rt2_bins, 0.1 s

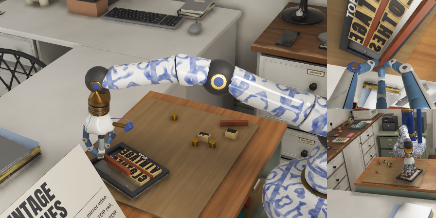R 690 215 74, 11 3 -99, 26 97 6, 11, tips 0 -16 147, 10 7 147, -11 6 147. Base. Camera -111 1139 988, 44 -72 -54, -87 -50 -5

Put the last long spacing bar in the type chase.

0 128 128 128 128 128 128 255 128 128 128 128 128 128 128 128 128 128 128 128
